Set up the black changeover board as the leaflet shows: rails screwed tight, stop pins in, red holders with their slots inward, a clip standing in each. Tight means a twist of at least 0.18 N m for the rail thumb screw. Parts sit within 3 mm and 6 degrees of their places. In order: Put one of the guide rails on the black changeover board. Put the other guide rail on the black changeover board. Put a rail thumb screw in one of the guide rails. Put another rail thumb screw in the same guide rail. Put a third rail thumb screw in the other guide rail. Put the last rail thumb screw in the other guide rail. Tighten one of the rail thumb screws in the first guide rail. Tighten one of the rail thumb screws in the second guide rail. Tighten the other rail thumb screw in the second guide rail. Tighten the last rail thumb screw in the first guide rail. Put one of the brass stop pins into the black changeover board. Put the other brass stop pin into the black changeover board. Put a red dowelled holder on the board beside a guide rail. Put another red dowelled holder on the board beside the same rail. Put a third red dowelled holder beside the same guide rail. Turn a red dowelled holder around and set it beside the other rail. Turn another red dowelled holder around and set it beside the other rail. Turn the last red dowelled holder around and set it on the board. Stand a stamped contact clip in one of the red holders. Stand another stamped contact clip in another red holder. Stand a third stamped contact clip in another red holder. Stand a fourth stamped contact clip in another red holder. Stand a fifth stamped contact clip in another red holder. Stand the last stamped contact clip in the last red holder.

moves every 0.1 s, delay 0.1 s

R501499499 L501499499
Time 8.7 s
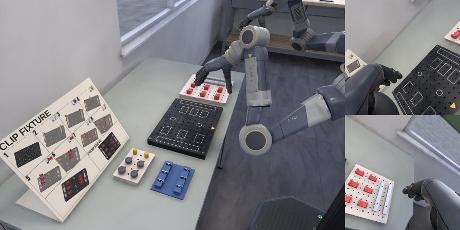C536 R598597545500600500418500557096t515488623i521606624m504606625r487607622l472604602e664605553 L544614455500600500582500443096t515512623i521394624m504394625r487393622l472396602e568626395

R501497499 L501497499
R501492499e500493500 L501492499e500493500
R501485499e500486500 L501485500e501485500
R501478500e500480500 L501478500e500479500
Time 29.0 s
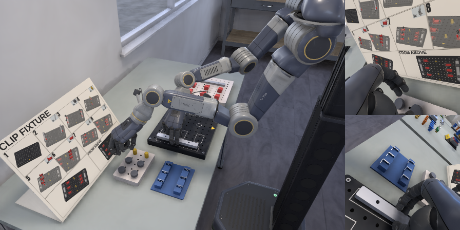C536 R510669442499600499465499406015t515531624i523561625m506561625r490543556l478542551e583613507 L462659417500600500591500541033t515477624i524429625m507429625r490460566l479461560e563624416

R501505501
R501506501
R501503501
hold
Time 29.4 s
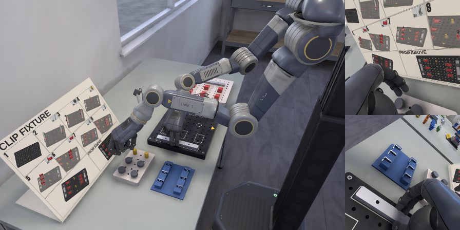C536 R510671442499600499465499406015t515531624i523561625m506561625r490543556l478542551e583613506 L462659417500600500591500541033t515477624i524429625m507429625r490460566l479461560e563624416

hold
R501501501t501508498i499496499m500496499
Rt501500500i500499500m500499500
Rt500498500i500502500m500501500
Rt500497500i500503500m500503500
R502501501
hold
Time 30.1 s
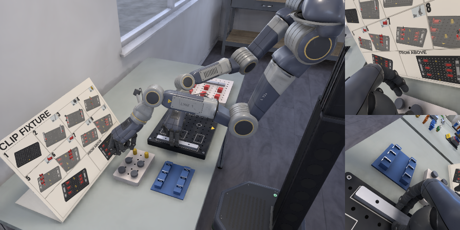C536 R509671442499600499465499407020t516530624i523565625m507564625r490543556l478542551e583612506 L462659417500600500591500541033t515477624i524429625m507429625r490460566l479461560e563624416

Rt499497501
hold
R502497501
R502491501t499496500
R503482504t499499500m500502500r500499502l500499501
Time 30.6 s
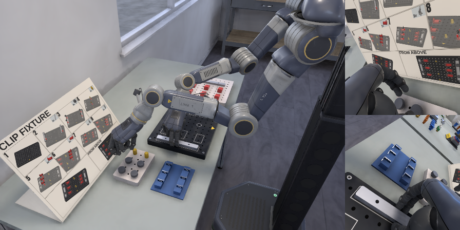C536 R510669442499600499465499406023t515527625i523565625m507565625r490543556l478542551e583613507 L462659417500600500591500541033t515477624i524429625m507429625r490460566l479461560e563624416

R505473509i500501500r500498503l500499504
R510474521t500498500i501504500m500504500r500498506l500499503
R515485536r500499504l501499505
R519494546500500499500
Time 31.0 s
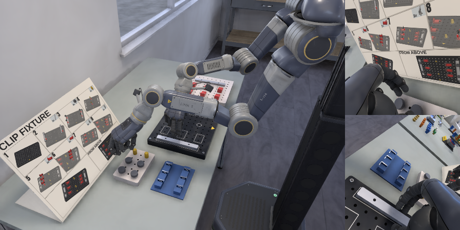C536 R512660448499600499464498407027t515526624i523567625m507568625r490541560l478540554e585615511 L462659417500600500591500541033t515477624i524429625m507429625r490460566l479461560e563624416

R520498549r500500502l500500503
R520500549r500500502l500500502
R519501548r500500502
R519500548r500500502
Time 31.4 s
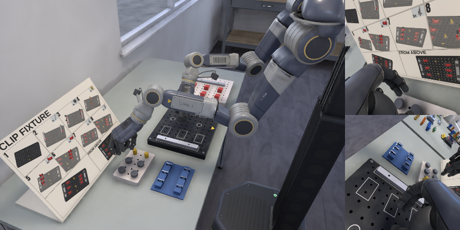C536 R520659470499600498464498407029t515525624i524569625m507569626r490541563l478540558e597623521 L462659417500600500591500541033t515477624i524429625m507429625r490460566l479461560e563624416

R520500548r500500502l501500501
R520500549
R520500549r500499501
R519500549r500499501l500499501
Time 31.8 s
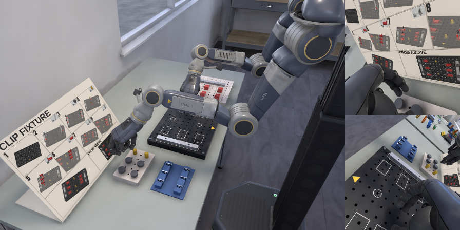C536 R528659491499600498464498407029t515525624i524569625m507569626r490541565l479540559e608627525 L462659417500600500591500541033t515477624i524429625m507429625r490460566l479461560e563624416

R519500548501499499500
R519500548
R520501548
R520500549
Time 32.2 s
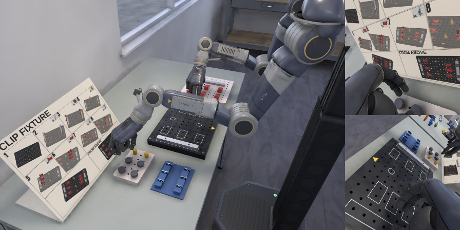C536 R538659515500600499465499406029t515525624i524569625m507569626r490540566l478539560e616629528 L462659417500600500591500541033t515477624i524429625m507429625r490460566l479461560e563624416

R519500549
R519500548e503498513
R519500548
R519499548
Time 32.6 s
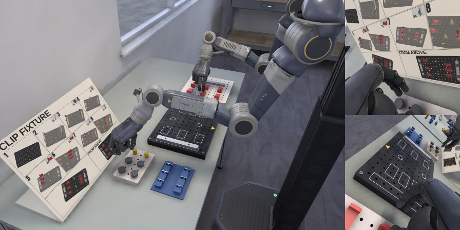C536 R545659533500600499465499406029t515525624i524569625m507569626r490540566l478539560e618629531 L462659417500600500591500541033t515477624i524429625m507429625r490460566l479461560e563624416

R519499547501500499500
R519500548
R519500547
R518502544
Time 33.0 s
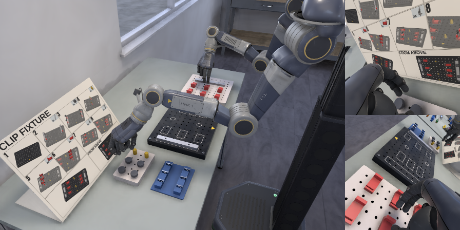C536 R553659555500600499465499406029t515525624i524569625m507569626r490540566l478539560e617627537 L462659417500600500591500541033t515477624i524429625m507429625r490460566l479461560e563624416

R516507540501500500500
R512512528
R506514513
R502511503
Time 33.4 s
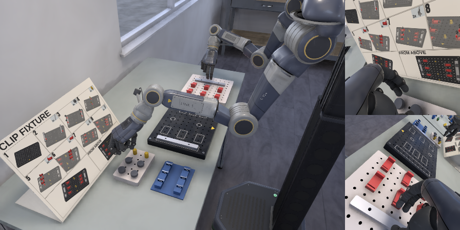C536 R559664570500600499465500406029t515525624i524569625m507569626r490540566l478539560e617624544 L462659417500600500591500541033t515477624i524429625m507429625r490460566l479461560e563624416

hold
hold
hold
hold
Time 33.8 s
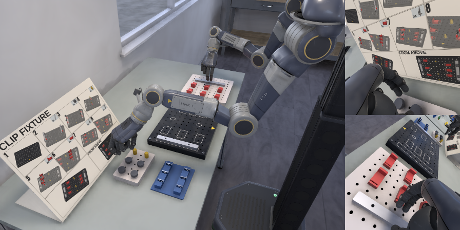C536 R559665570500600500465500406029t515525624i524569625m507569626r490540566l478539560e617624544 L462659417500600500591500541033t515477624i524429625m507429625r490460566l479461560e563624416

hold
hold
R500500498
hold
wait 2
